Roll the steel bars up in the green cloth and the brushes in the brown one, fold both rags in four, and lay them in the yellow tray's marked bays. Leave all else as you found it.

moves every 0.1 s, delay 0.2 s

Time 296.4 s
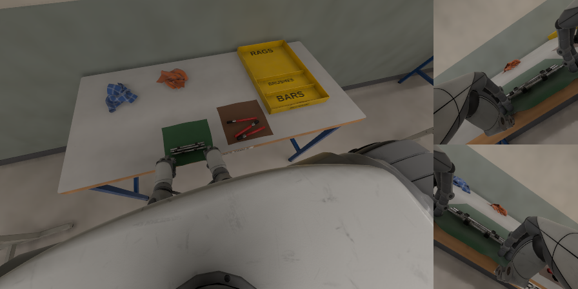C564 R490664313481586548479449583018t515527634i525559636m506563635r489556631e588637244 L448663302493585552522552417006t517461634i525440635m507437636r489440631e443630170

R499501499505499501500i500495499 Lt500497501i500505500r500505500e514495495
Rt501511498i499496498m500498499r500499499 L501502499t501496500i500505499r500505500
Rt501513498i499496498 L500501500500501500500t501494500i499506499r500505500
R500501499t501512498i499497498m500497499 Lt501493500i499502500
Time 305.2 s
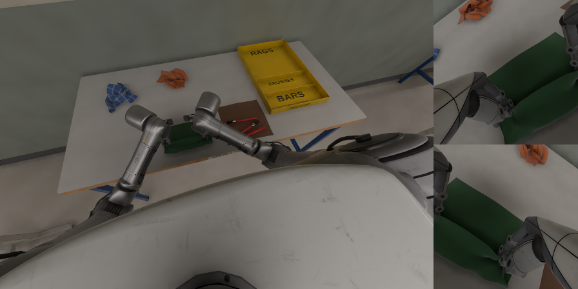C564 R484660340503590457478542588000t518548632i528553635m504551633r488549629e560635299 L441660329517591461522458412000t519447633i527442637m507443634r489451629e412635248

Rt496480503i499516499m502516501r500510500 Lt496524502i498488498m500488502r500487501
R500498500t498491502i499508500m501506501r500506500 L500498500t498511501i499492500m500495501
R500498500t500498500i499502499m500502500 L500498500t500502500i500496500m500499500
R500497500t500502500 L500497501
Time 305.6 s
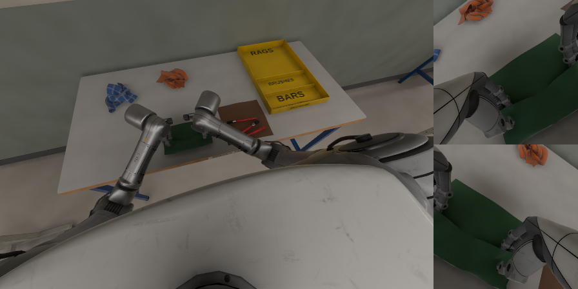C564 R484659340503590457478542588023t515531634i526570635m507570635r488569632e560634299 L441659329517591461522458412023t515470634i525432635m506430635r489431631e412635249

R500497501m500499500 Li500501500
Ri500499501 L500498500t500499500
Lt500499500
R500499499
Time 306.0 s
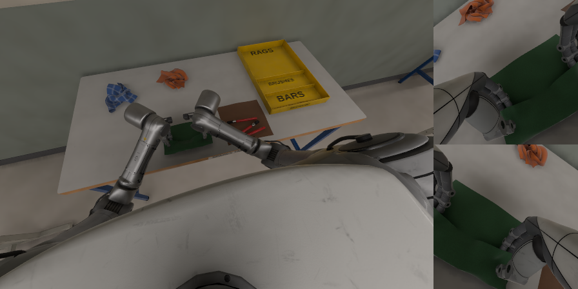C564 R483658341503590458478542588023t515531634i525570635m506570635r488570632e559634300 L441659330517591461522458412023t515469634i525430635m507430635r489430631e412635249

hold
hold
R500498500501500500500 L500498500
R500495500502500500500 L500495500502500500500
R500492500503500501500 L500492501504500501500
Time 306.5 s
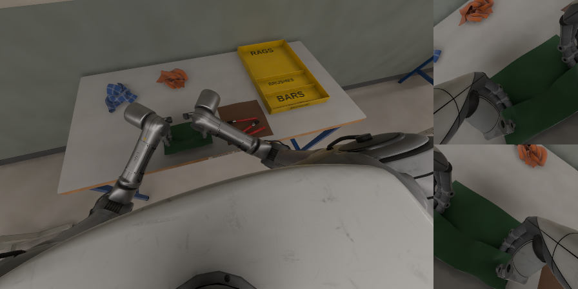C564 R483658341503591458478542588022t515531634i525570636m507570635r488570632e559634300 L440658330517591461522458412022t515468634i525430635m507430635r489430631e412635250

R500490500505500501500 L500490500505500501500
R501489500507500501500 L501489500506500501500
R501488499508499502500 L501488499508500502500
R501488496509499503500 L501487496510500503500
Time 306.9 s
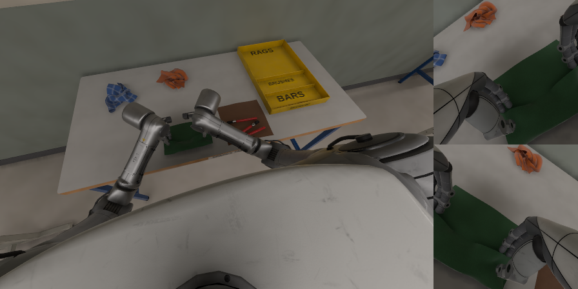C564 R483655342502593464478535591022t515531634i525570636m507570635r488570632e560634300 L440655331516593468523465409022t515468634i525430635m507430635r489430631e412635248

R501488493511500503500 L501487493511500503500
R502488491513500503500 L502489491512500503500
R503488490513500503500 L503489490513500503500
R502489491513500503500 L503490490513500503500
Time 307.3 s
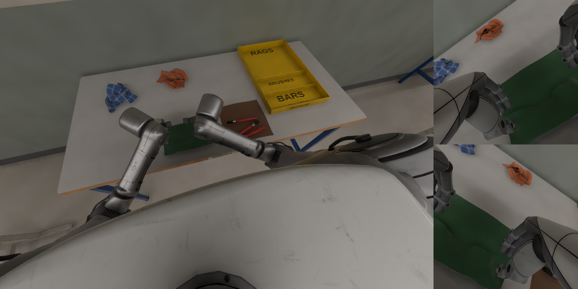C564 R484650340498598480476519595022t515531634i525570636m507570635r488570632e564635297 L441650330512598483524480405022t515468634i525430635m506430635r489430631e410636242

R502491492512500503500e512501494 L502490492512500503500
R502494493509500502500e510500496 L502493494509500502500
R502496495505500502500 L501496495506500502500
R500497497502500501500 L501498497
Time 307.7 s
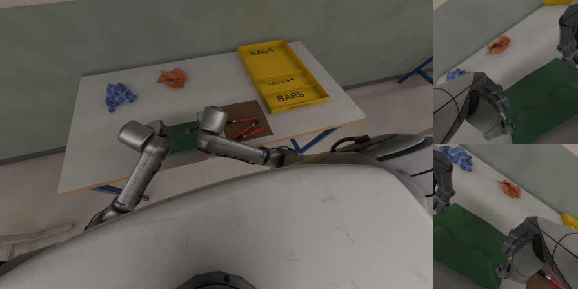C564 R484646338494600496476502597022t515531634i525570636m507570635r488570632e569635295 L441646327508600500525498403022t515468634i525430635m506430635r489430631e410638234

R500499499
hold
hold
Ri500501500
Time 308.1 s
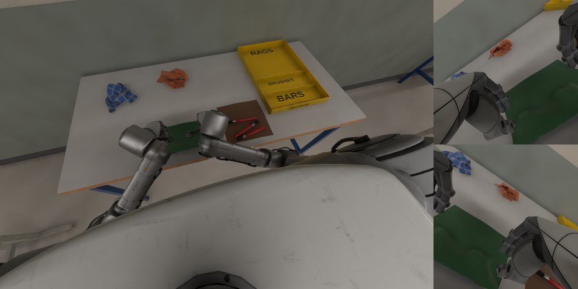C564 R484646338493600498476500597022t515531634i525570636m507570635r488570632e569636294 L441646327506600502525500403022t515468634i525430635m507430635r489430631e410638232

Rt501509499i501514501m500505502r500501500
Rt505528496i503540498m500531505r500513503
Rt510553483i504566483m500566496r497546500
Rt513562470i502564474m498579480r495564489
Rt511549469i501543474m498564470r493568472
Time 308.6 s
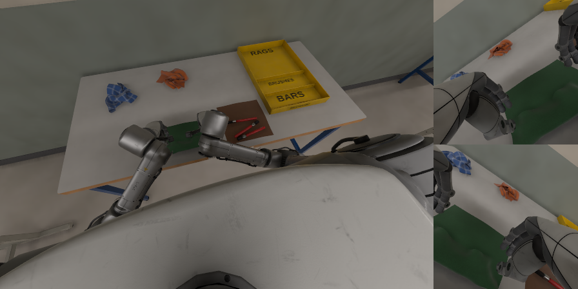C564 R484646338493600498476500597028t518547633i527596637m507588640r488578634e569636294 L441646327506600502525500403022t515468634i525430635m507430635r489430631e410638233

Rt506525480i500520484
Rt502509490i500508492m499512488
Ri500505495r499506493
hold
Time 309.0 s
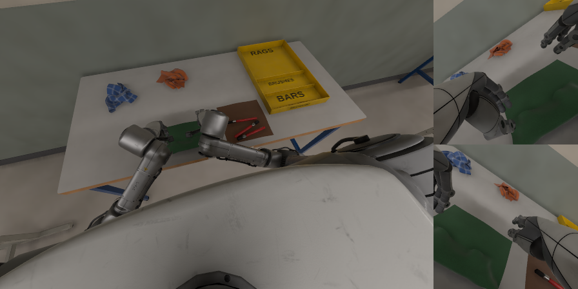C564 R484646338493600498476500597039t530603603i529652608m505664612r481653609e569636294 L441646327506600502525500403022t515468634i525430635m506430635r489430631e410638233

Lt501492500i501488502m500494502r500499500
Lt506468494i503460498m500469506r500487503
Lt511445482i504435485m500434497r497454500
Lt513439470i503435473m498421480r495436489
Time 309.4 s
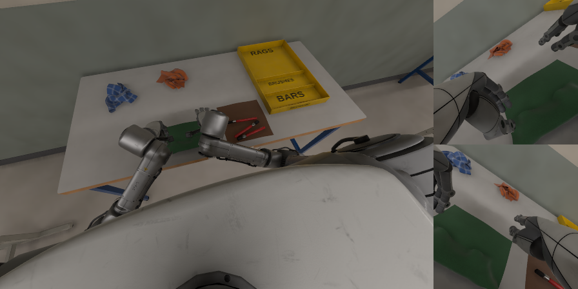C564 R484646338493600498476500597040t530604601i529655604m504665610r481656605e569636294 L441646327506600502525500403023t516465634i525424636m507427636r489429632e410638233

Li501458476m498437469r493432472
Lt506477481
Lt502492492i500490490
Lt501496496m500496496r499494493
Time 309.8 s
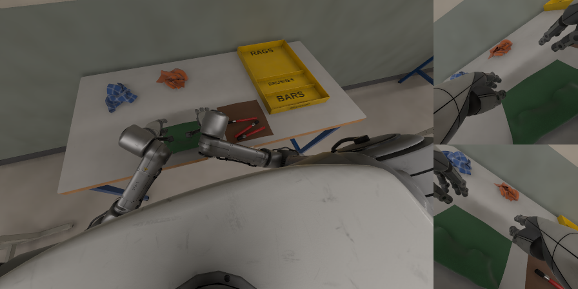C564 R484646338493600498476500597040t530604601i529655604m504665610r481656605e569636294 L441646327506600502525500403039t529402607i529352612m505341617r483356617e410638233

Rt500500501
Rt498491510i500495506m501498503r500499502
Rt491461529i499484516m501486513r501478517
Rt484423535i498467525m502467521r504422521
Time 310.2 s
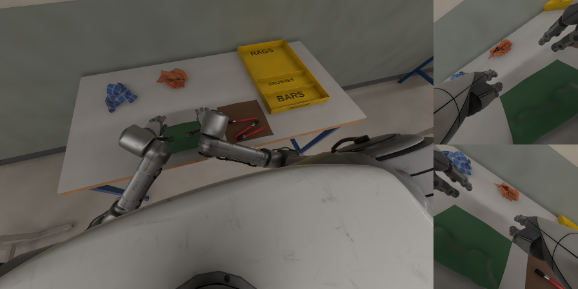C564 R484646338493600498476500597040t530604602i529655605m504665610r481656605e569636294 L441646327506600502525500403040t530396602i529345604m505334610r481344605e410638233

Rt482401523i497466523m502459521r507393484
Ri498477513m501463512r507416452
Ri499486506m501478504r504463450
Rt497481496m500490501
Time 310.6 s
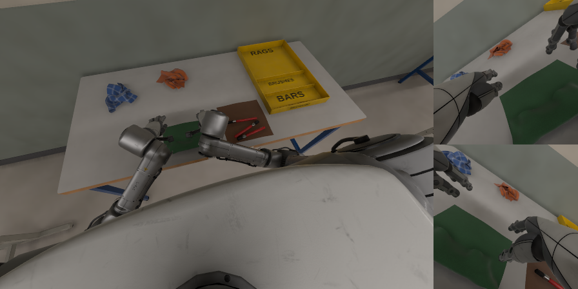C564 R484646338493600498476500597089t513520638i526622631m507628633r487560613e569636294 L441646327506600502525500403040t530396601i529345604m505334610r481344605e410638233

Rr501499493
Rr500500495 Li500500501
Lt498509509i499505506m500503503r500501502
Lt491540529i499516516m501515513r501526519
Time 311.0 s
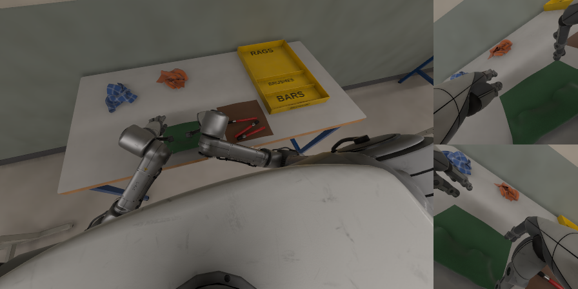C564 R484646338493600498476500597103t509491633i525608636m507613635r489543575e569636294 L441646327506600502525500403040t530396601i529345604m505334610r481344605e410638233

Lt484577535i497533525m502529520r504580520
Lt482599523i498534523m502543521r507607482
Li498523513m501538513r507582451
Lt493546496i499514506r504535451
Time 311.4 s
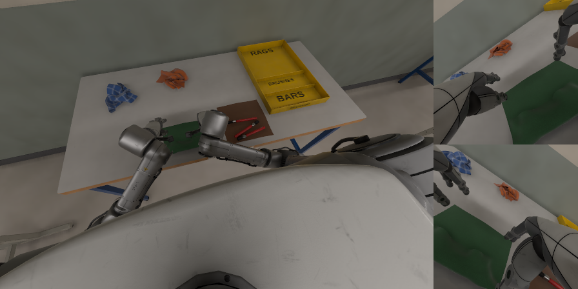C564 R484646338493600498476500597104t509490633i525608636m507613635r489544572e569636294 L441646327506600502525500403068t519446634i527368625m506356626r483398629e410638233

Lt497519496
Lr500501493
Rt501504501i500503499m500498500 L500499500t500499500i500498500m500503500r500500495
R500500502t501507501i500499499m500495500 L499500502t501494500i500501499m500506500
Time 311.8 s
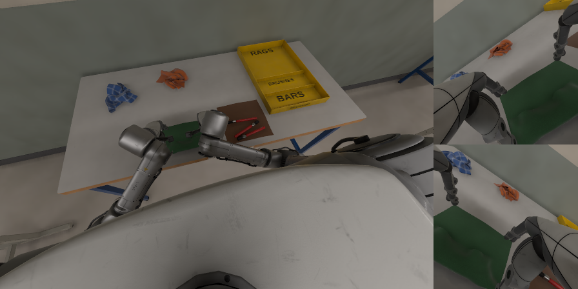C564 R484646338493600498476500597104t509490633i525608636m507613635r489544572e569636294 L441646327506600502525500403103t509508634i525391636m507386635r489457576e410638233

R499501506501500500500t502510501i500496499m500491500 L498501505t501491501i500505500m500509500
R498502510t502511500i501493499m500490500 L497502510t502490500i500509500m500510500
R497502513t502510500m500489500 L497503514500500501500t502490500i500510500m500511500
R497503515501500499500t502509500i500495499m500489500 L496503516t502489500i500510500m500511500
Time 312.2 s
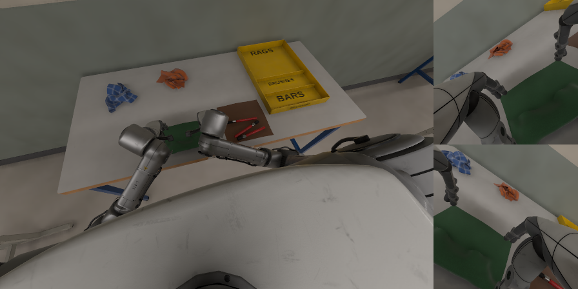C564 R484646340494600499476500597090t510499634i525604637m507606635r489544572e569635295 L441646329507600502525500403091t510502634i525395636m507394635r489457572e409637234

R497503516t502509500i500493500m500489500 L495503516501500501500t502490500i500510500m500511500
R497503517t502510500i500491500m500489500 L495503516501500501500t502489500i501510500m500511500e495496511
R497503517501500500500t502509500i500489500m500489500 L495503516501500501500t501491500i501510500m500511500e495495512
R497504517501500499500t500503500i500489500m500495500 L495503516t500496500i500501500m500503500r500500499
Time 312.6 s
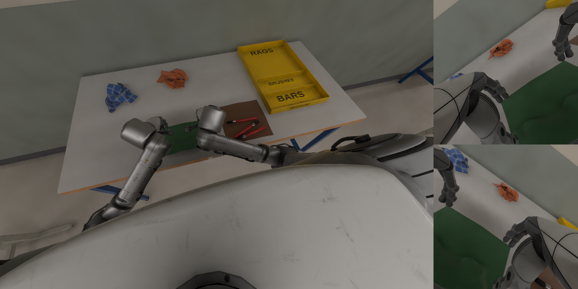C564 R482648346495600499476500597067t512510634i526596636m507592635r489544572e568634298 L439648335505600502524500403065t512489634i525408636m507408635r489457572e408636239

R497504516t500502500i500495500m500496500 L496503516501500501500t501482498i499507499m500509498r500499497
R497503515501500500500t500502500i500496500 L496504514t500501500i500503500m500502500r500499500
R497504512501500500500t500506499m500495499r500500499 L496504512501500501500t500497500m500503500r500500501
R498506508t500499500m500499500e500497507 L498505509t499507501m500498501
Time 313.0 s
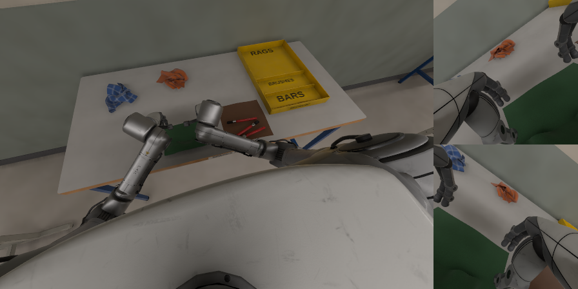C564 R481650354496600500476499597052t513516634i526585636m507584635r489544572e566632302 L437650343504600502524501403043t514476633i525416635m507417634r489456570e408635243

R499507505501500500500t500501500 L499507505
R500507503t500499501 L500508502
R500507501m500501500r500500501 L500508500
R500508500 L500508500
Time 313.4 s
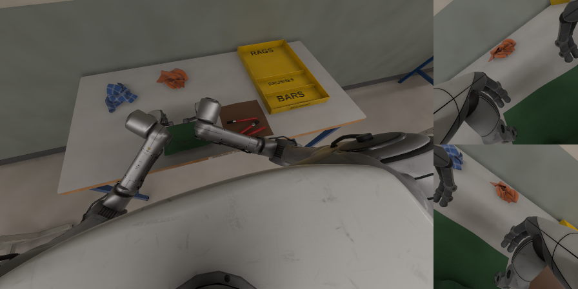C564 R480653357496600501475498597049t513518634i526583636m507582635r489544571e567632303 L436653346503600503524502403048t513481634i526417636m507417635r489457571e408635244

R500509500 L500508500
R501509500 L500508500
R501507500t500500499 L500507500
R500505500 L500506500
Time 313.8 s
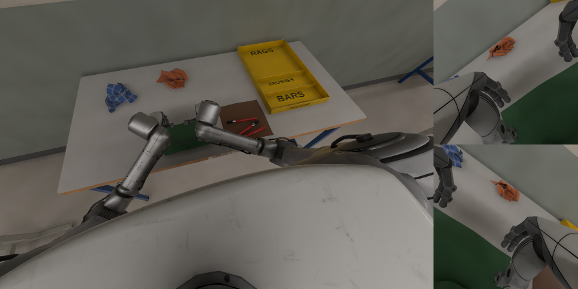C564 R480656358496600501475498597048t513519635i526583636m507583635r489544572e567632302 L436656347503600503524502403048t513481634i526417636m507417635r489457571e408635243

R500504500 L500504500
hold
hold
hold
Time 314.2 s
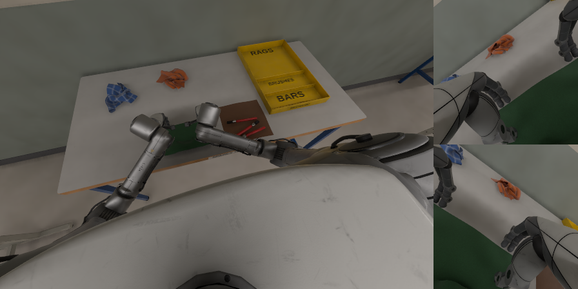C564 R480659358496600501476498597048t513519634i526583636m507583635r489544572e567632301 L435659347503600503524502403048t513481634i526417636m507417635r489457571e409635243

R500500499 L500500499
R500501499 L500501499
R500503499 L500503499
R501504499 L501505499
R501505499 L501505499
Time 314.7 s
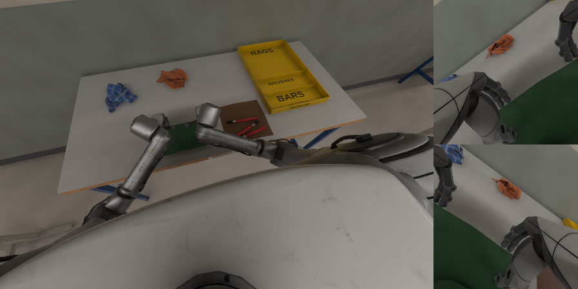C564 R480659358496600501476498597048t513519634i526583636m507583635r489544572e567633301 L435659347503600503524502403048t513481634i526417636m507417635r489457571e409635242

R501505499 L500505498
R500504499 L500504498
R500502499 L500503499
R500501499
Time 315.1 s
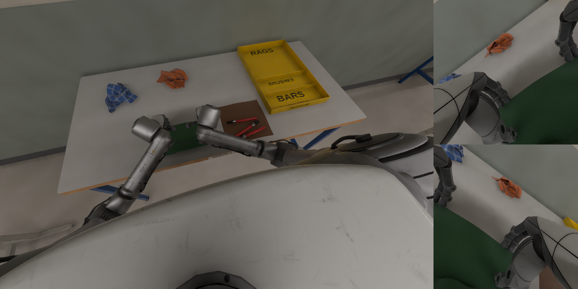C564 R480662358496600501476498597048t513519634i526583636m507583635r489544572e568633300 L435662347503600503524502403048t513481634i526417636m507417635r489457571e409636241

hold
R500500499
Rt500499501
Rt500501501i500498500m500498500 L501501499t500497500i500503500m500502500
R500500498t501504501i500495500m500495500 L501501498t501494500i500506500m500505500
R501500496t501505500i500495500 L501501496i500506500
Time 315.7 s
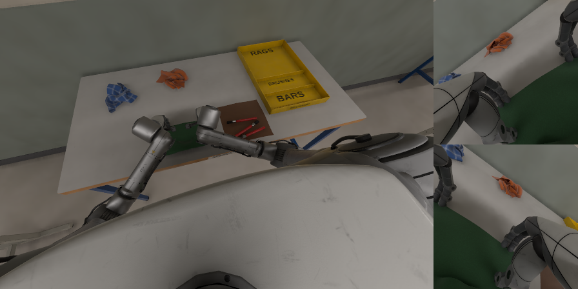C564 R480662358496600501476498597048t513519634i526583636m507583635r489544572e568633300 L435662347503600502524502403048t513482634i526417636m507417635r489457571e409636242

R501501496t501505500i500495500m500495500 L501501496i500507500m500505500
R501501496t501505500i500494500m500495500 L501501496t501495500i500507500m500505500
R501501496t501504500i500495500m500495500 L502501496t501495500i500507500m500505500
R501501496t501505500i500494500m500495500 L502501496i500507500m500505500
